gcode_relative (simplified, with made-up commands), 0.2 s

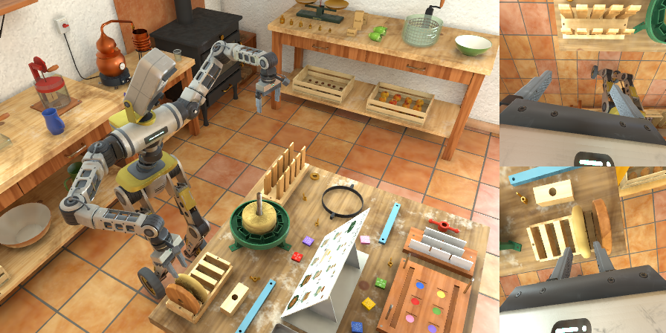R 574 -292 173, 33 8 -94, 22 -98 0, 40. L 341 450 393, 0 0 -100, 0 -100 0, 110. Base. Camera 1323 -679 1358, -52 53 -67, 73 68 -3

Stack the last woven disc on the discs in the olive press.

T1 G91 G1 X-0.4 Y0.1 Z-0.8 A-0.3 B0.3 C-0.1 S39.6
